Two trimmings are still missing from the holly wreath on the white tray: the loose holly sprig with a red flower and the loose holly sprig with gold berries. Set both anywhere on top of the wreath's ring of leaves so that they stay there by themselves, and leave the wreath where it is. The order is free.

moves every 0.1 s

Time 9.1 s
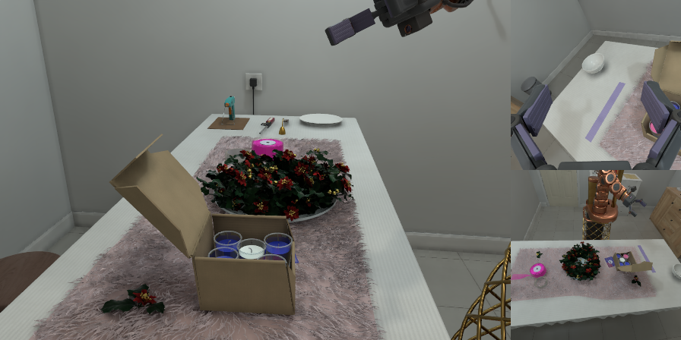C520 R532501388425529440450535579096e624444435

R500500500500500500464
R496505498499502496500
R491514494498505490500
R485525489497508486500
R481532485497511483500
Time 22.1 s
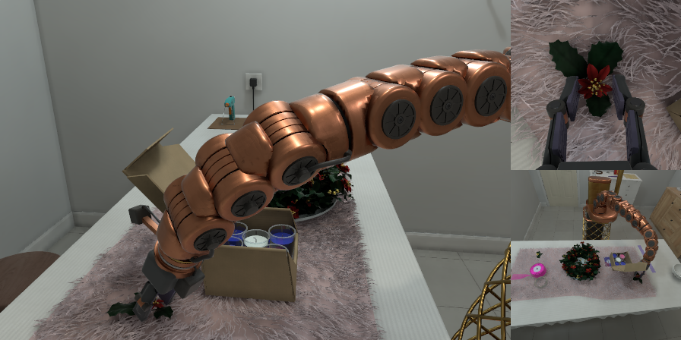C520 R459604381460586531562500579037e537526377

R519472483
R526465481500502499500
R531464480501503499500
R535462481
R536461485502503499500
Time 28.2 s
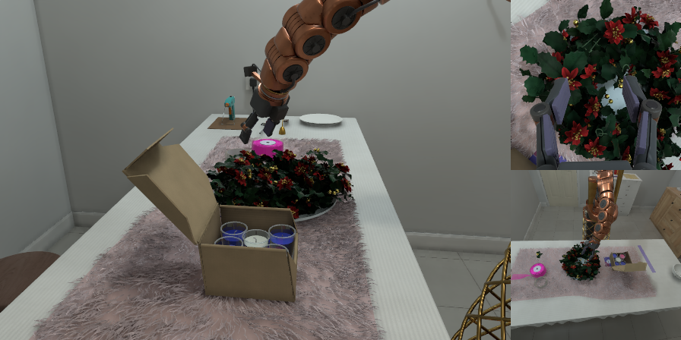C520 R501565490474583549581491558060e563476447

R533496548499507501500
R533500550499507500500
R533501549499507500500
R532502549499507501500
R532502549499508501500
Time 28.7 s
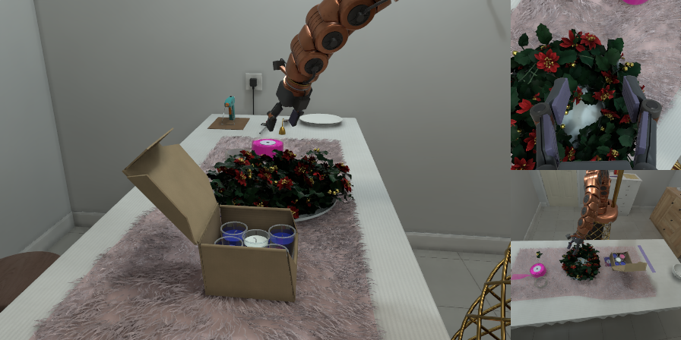C520 R518565515478584550588494548060e574474465

R532502549500508501500
R532502548500507501500
R532504549499507501500e518505532
R530506549499507501500
R529511549500507501500
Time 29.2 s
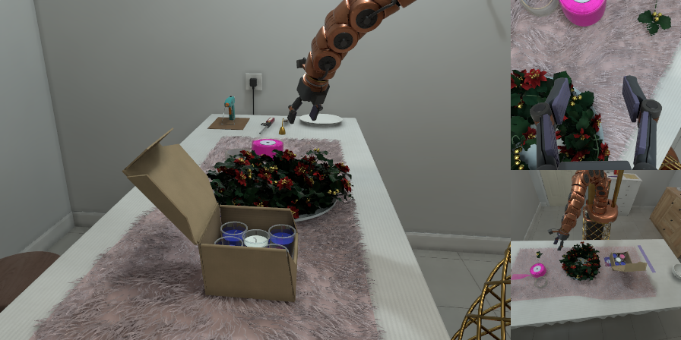C520 R535567541484584551593496536060e585476482

R528515547500507501500
R526517547500507501500
R524518548500507501500
R522521547500507501500
R521523545501507501500
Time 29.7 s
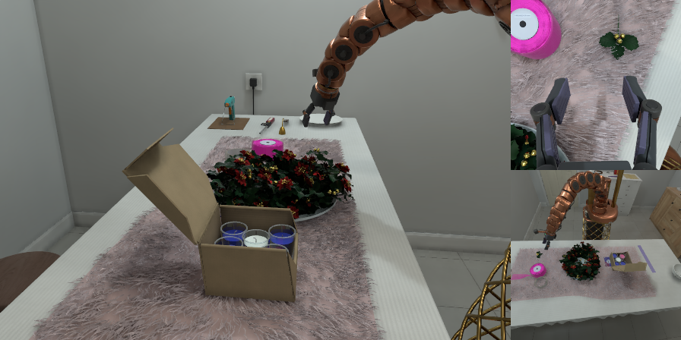C520 R548576563489585551597498525060e590488496

R519522541501506502500
R516519536501505501500
R512516529501504501500
R508512522501503501500
R504507513
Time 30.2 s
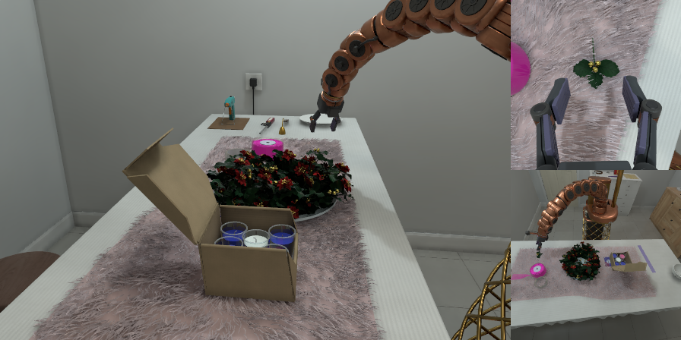C520 R557586581492585552599500515060e589499506

hold
R499500499501500500500
R499500499
hold
R499506504
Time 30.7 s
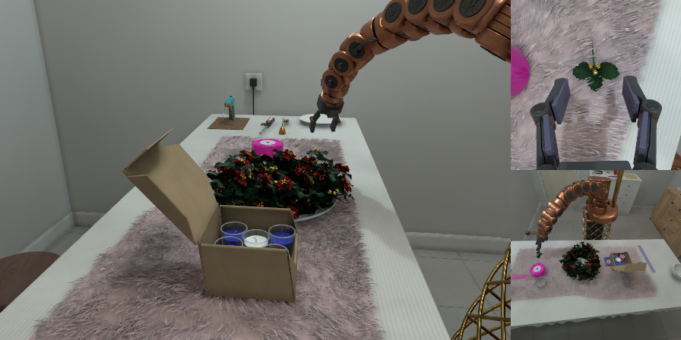C520 R556586582492585552599500515060e589500506

R497516510499501499500
R496525516498502499500
R494529519498502500500
R495530516499502500500
R495525512
